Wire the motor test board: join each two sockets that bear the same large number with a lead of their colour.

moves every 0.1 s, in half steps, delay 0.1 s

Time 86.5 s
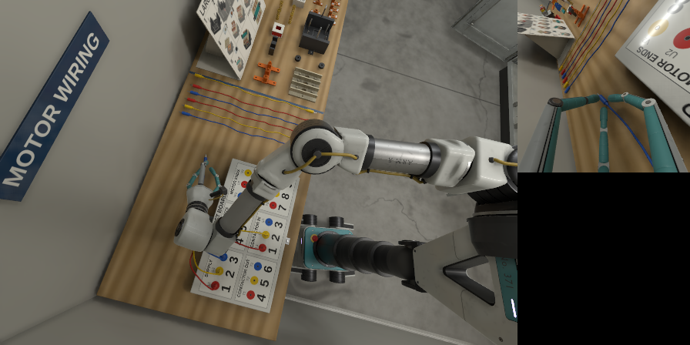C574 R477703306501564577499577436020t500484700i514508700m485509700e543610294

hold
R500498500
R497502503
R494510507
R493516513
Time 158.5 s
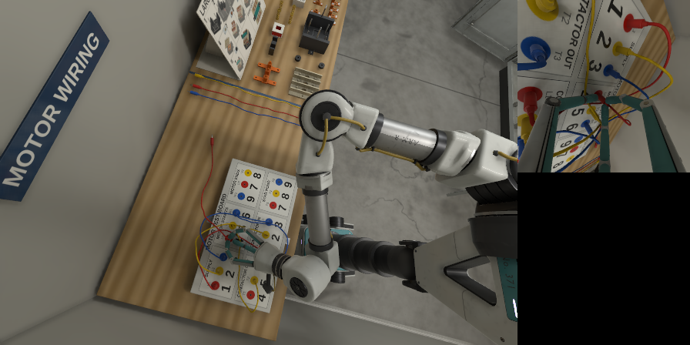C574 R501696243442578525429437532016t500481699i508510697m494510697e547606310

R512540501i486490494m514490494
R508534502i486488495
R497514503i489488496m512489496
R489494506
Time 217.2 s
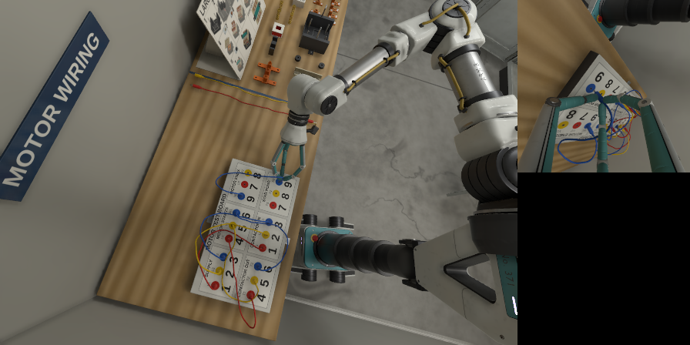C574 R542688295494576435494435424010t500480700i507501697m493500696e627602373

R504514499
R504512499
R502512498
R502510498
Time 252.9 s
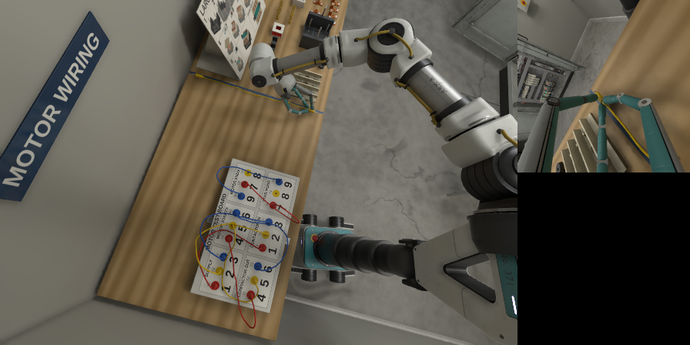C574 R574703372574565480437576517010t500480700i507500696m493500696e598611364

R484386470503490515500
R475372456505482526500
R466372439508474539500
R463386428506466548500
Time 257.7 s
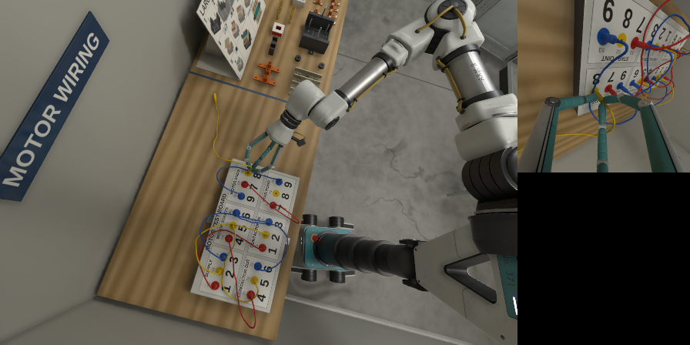C574 R517690304455574450454433442010t500480700i507501696m493500696e629602373

R511498517
R505496505
R496492491
R486488479
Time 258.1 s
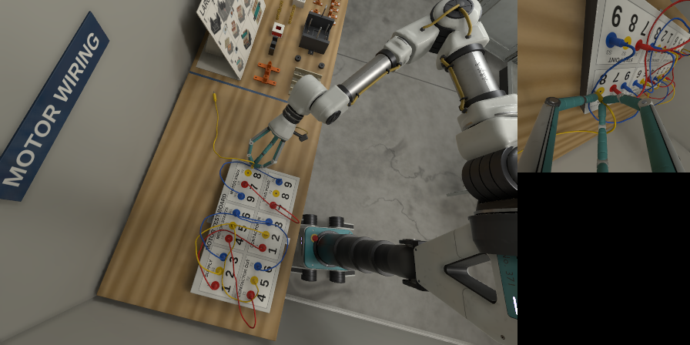C574 R518690307455574450454433442010t500480700i507501696m493500696e630602373

R484486472
R484486472
R488490479
R493492484
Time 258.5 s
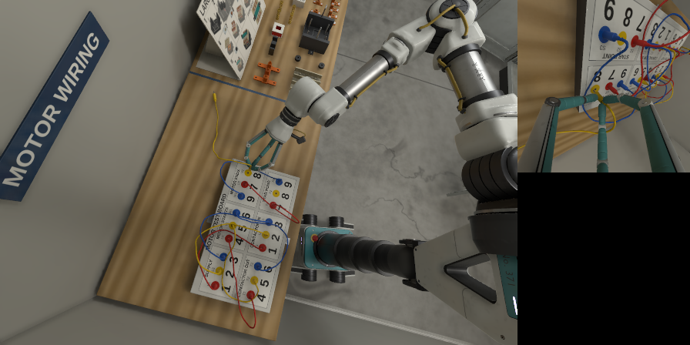C574 R515688303455574450454433442010t500480700i507501696m493500696e627602373

hold
hold
hold
R503502497
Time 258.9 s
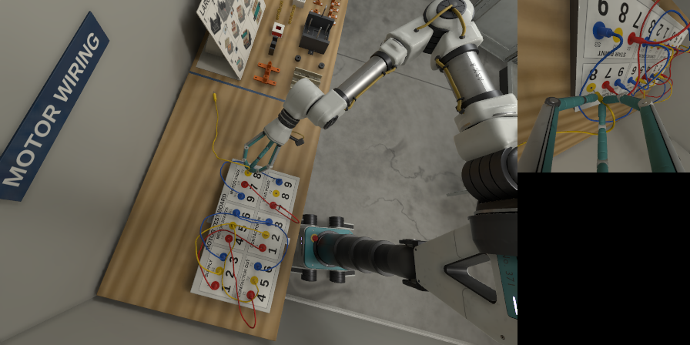C574 R514688302455574450454433442010t500480700i507501696m493500696e626602373

R503508497
R503512497
R503512497
R503510497
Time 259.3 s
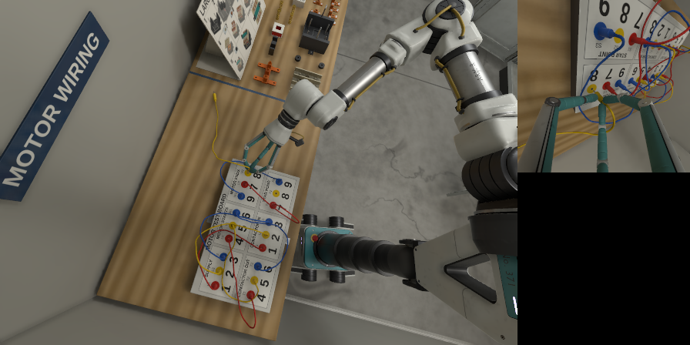C574 R514690302455574450454433442010t500480700i507501696m493500696e625602373

R503508497
R503506497
hold
R503502497
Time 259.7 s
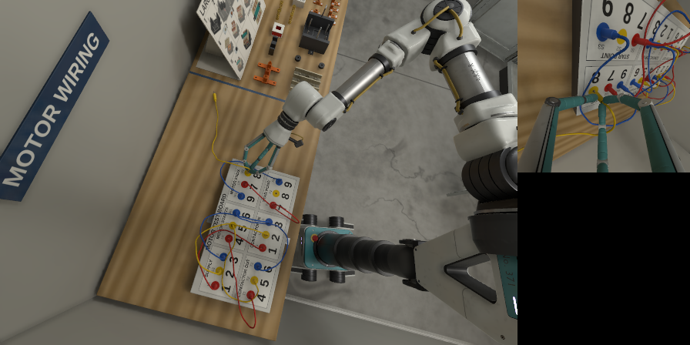C574 R515691302455574450454433442010t500480700i507501696m493501696e625603372

hold
hold
R505508497503502495500
R506518499506504491500
R510534500507506487500
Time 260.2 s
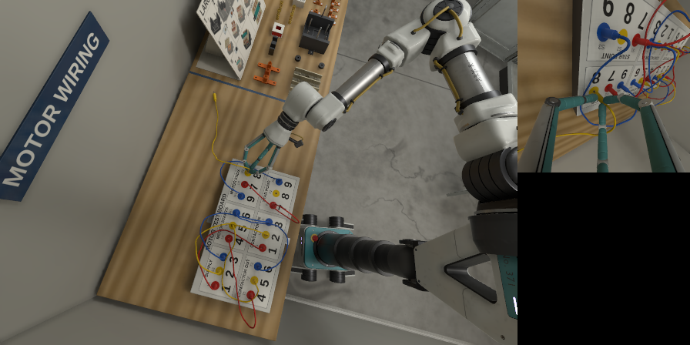C574 R515692302456576452452435441010t500480700i507502697m493502697e624603372

R516546503507506487500
R518548504
R519548506504502493500
R516546503m512492496
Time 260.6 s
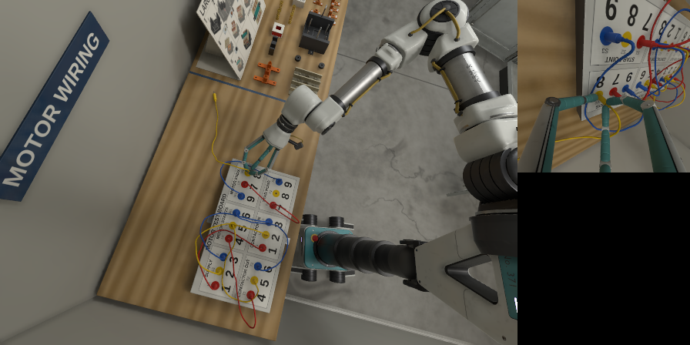C574 R516696303458578454449438441017t500480700i506509697m492510697e623604372

R511534498
R501514494i488489496m513489496
R492494490
R487486487
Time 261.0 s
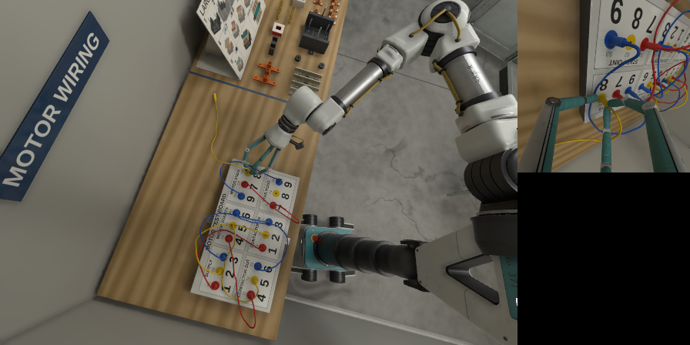C574 R516696303458578454448438441018t500481699i505511697m491512697e623604372

R488484487
Ri487496496m512496497
Rm510499497
Ri487499496
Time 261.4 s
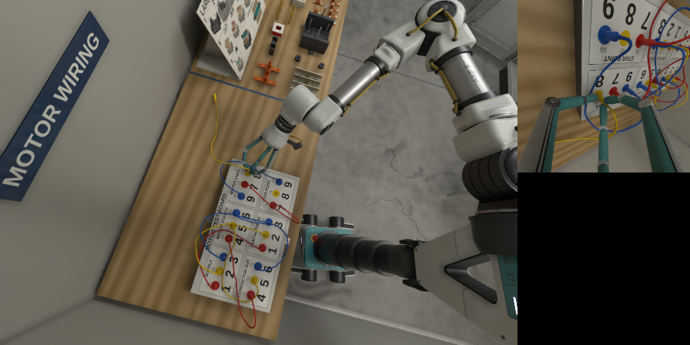C574 R515694302460580455447440441011t500480699i507503697m492503697e621603372

R499496494i487497496m510499497
Ri488496496m510498497
Rt500504500i508507503m493506503
Ri510509503m492508503
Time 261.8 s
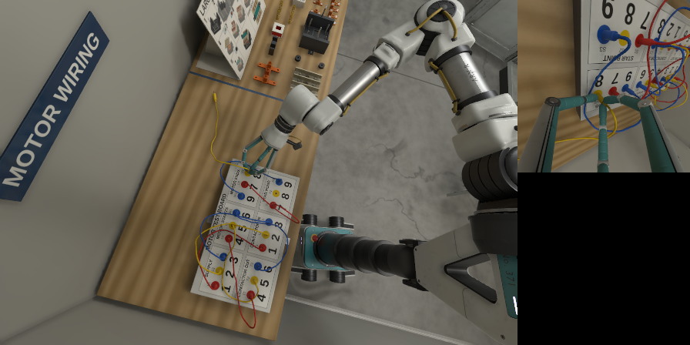C574 R515694302460580455447440441010t500480699i507501697m492502697e621603372

Rt500503500i511510503m492508503
R504496499i504503501m497502501
R506492501i499499500m501499500
R511482507
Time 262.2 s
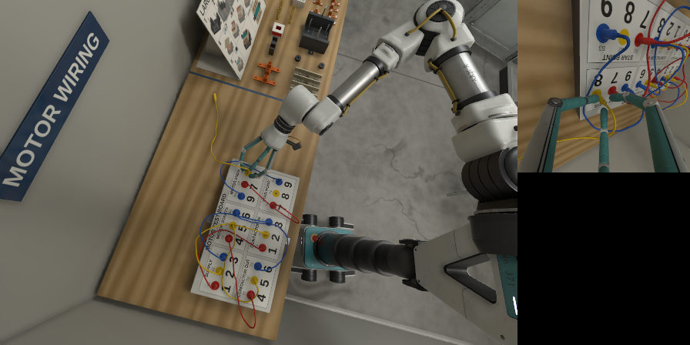C574 R514694302460580455447440440023t500484699i516510700m484510700e622603372

R515470514
R525446524
R531422534502500498500
R521398546510492492500
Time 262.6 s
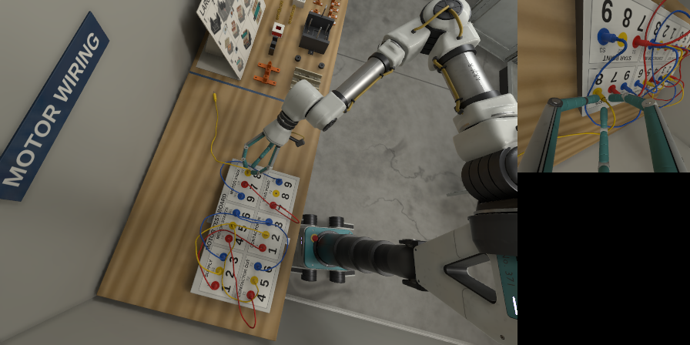C574 R517688305459580455447440441020t500484699i514509700m486509700e628601373

R502392558520486484500
R472416572534474475500
R451450581546466467500
R439482583555460465500
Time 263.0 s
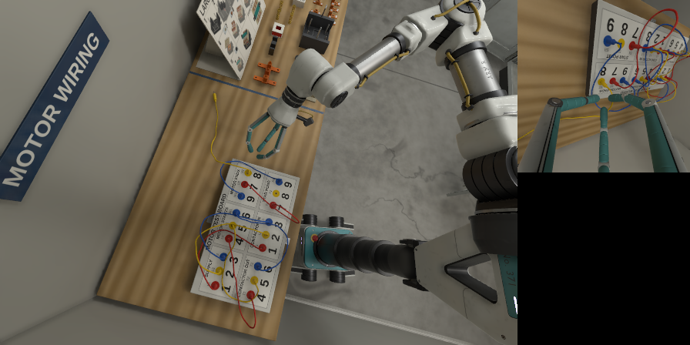C574 R518673317471588463448453429020t500484699i514509700m486509700e622598372

R435496580561460464500
R438504576564458469500
R440510575568458472500
R442516575570458479500
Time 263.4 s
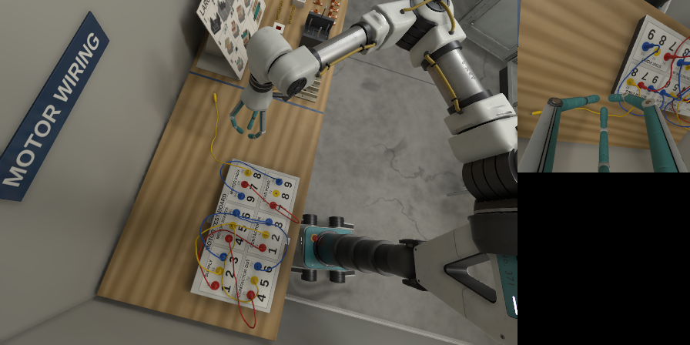C574 R507674335498600496466496406020t500484699i514509700m486509700e597596364

R442520575571458483500
R445526574572458487500
R447530574574458492500
R449540573574458498500
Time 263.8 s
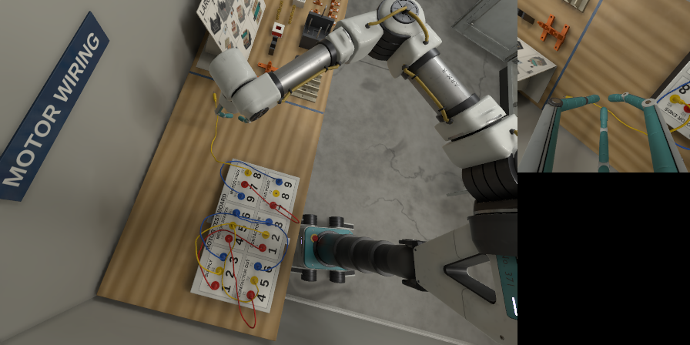C574 R499677349504595532488532406020t500484699i514509700m486509700e581597355

R451548575573458502500e449494460
R450566577567462505500e455502461
R450578579558466507500e464534467
R461594565539476507500e479576477
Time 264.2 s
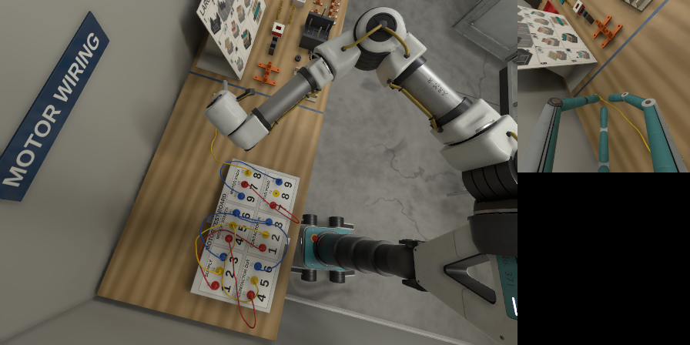C574 R489685365493574567508567426020t500484699i514509700m486509700e573598349

R473600547521486505500
R489584524
R496560507503496503500
R500530500
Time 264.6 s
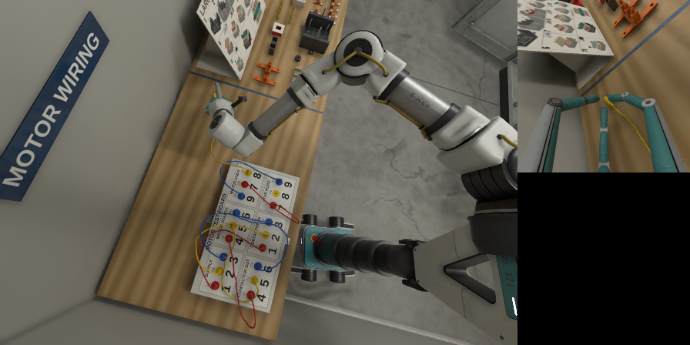C574 R484701374486564575512577437020t500484699i514509700m486509700e571609345

R504514499
R502502498
hold
hold
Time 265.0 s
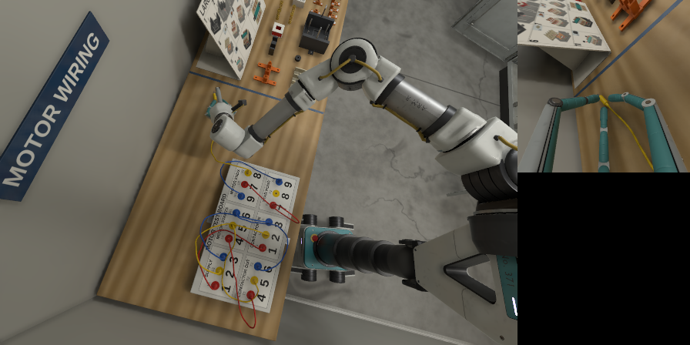C574 R484703374485564576512577437020t500484699i514509700m486509700e571611345

R498500498
R496504501
R491510504
R489516506498502498500
R490522508
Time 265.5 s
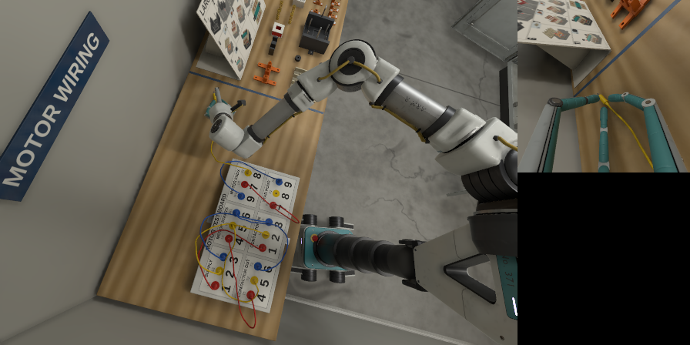C574 R483705374485564575512577437020t500484699i514509700m486509700e569612344

R492524508
R494520507
R497512505
R502508502
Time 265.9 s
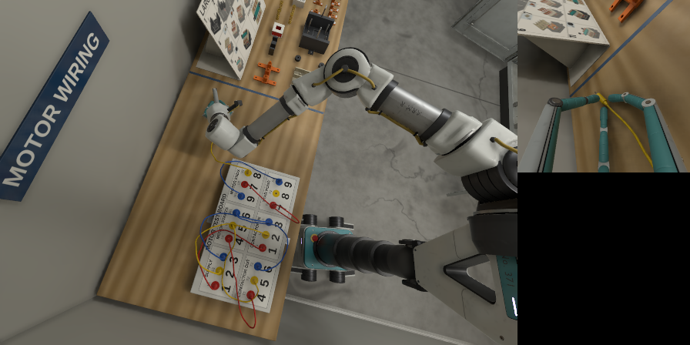C574 R481709376486564575512576437018t500484699i514507699m487507699e568615341

hold
hold
Ri500504500
Rm498504501
Rt500496500i487495497m513495497
